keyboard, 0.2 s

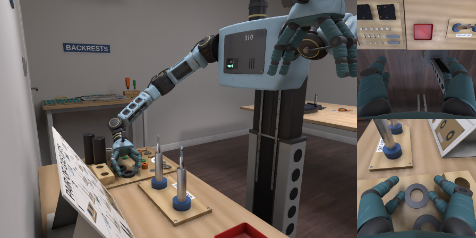R -198 387 865, 35 60 -72, -90 0 -44, 66, tips 19 -41 131, 19 41 131, -19 32 131, -19 -32 132. L 242 3 448, 0 100 0, -51 0 86, 112, tips 19 66 131, 19 -66 131, -19 -66 131, -19 66 131. Base. Camera 416, 0 21 98, 100 0 0

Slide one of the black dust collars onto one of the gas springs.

R> d4 r19 s4 e1 x1
